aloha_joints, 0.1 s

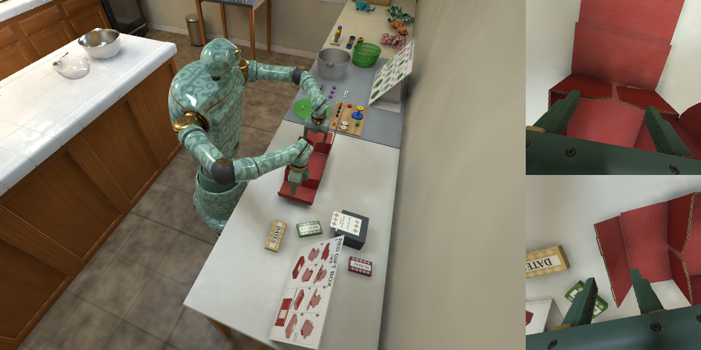R joints 112 39 -102 91 129 -107 85, 545 -227 124, 1 -8 -100, -1 100 -8, 45. L joints 94 27 -82 89 122 -117 10, 541 124 93, 1 1 -100, 100 0 1, 87. Torso joints 269. Base. Camera 666 -878 1030, -24 58 -78, 93 37 -1
[1.637, 0.476, -1.428, 1.548, 2.132, -2.037, 0.172, 0.79, 1.953, 0.678, -1.785, 1.597, 2.259, -1.865, 1.481, 0.41, 0.269, 0.000, 0.000, 0.000]

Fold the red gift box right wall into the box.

[1.610, 0.471, -1.428, 1.531, 2.109, -2.022, 0.152, 0.80, 1.922, 0.756, -1.793, 1.587, 2.212, -1.874, 1.401, 0.41, 0.268, 0.000, 0.000, 0.000]
